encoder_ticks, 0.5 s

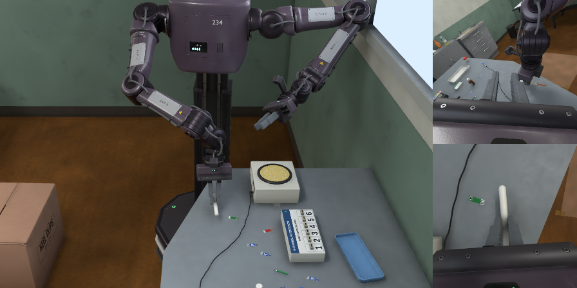R joints 56 3 -72 62 -61 -49 -65, 571 61 38, 37 7 -93, 17 -99 -1, 10. L joints 13 101 -56 135 23 3 -143, 453 197 262, 74 -62 -26, -65 -56 -51, 20. Torso joints 754. Base. Camera 1880 149 1056, -85 -6 -52, -8 100 2
2690,2084,1232,2757,1355,1489,1307,10,2192,3196,1412,3583,2309,2084,416,20,754,0,0,2048

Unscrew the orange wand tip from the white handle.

2704,2080,1377,2821,1148,1436,1560,0,2192,3198,1410,3582,2313,2089,418,20,754,0,0,2048
